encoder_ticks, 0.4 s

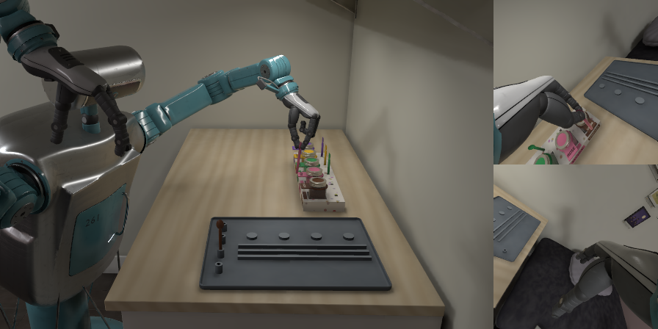R joints 170 60 -80 101 106 -114 45, 445 -314 360, 0 0 -100, 100 0 0, 96, tips 15 -12 123, 21 106 124, 4 106 125. L joints 149 65 -102 98 101 -68 36, 624 301 181, -2 -28 -96, -100 7 0, 0, tips 16 -40 123, 16 -54 126, 6 -45 62. Torso joints 58. Base. Camera 880 -840 566, -32 88 -36, 94 34 0
3981,2730,1141,3196,3250,749,2562,96,15,-12,123,21,106,124,4,106,125,3740,2789,883,3167,3192,1275,2462,0,16,-40,123,16,-54,126,6,-45,62,58,0,0,2048

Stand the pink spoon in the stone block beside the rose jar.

3981,2730,1140,3196,3250,749,2562,96,15,-12,123,21,106,124,4,106,125,3728,2760,855,3030,3099,1266,2546,0,17,-48,120,18,-45,122,6,-45,62,58,0,0,2048
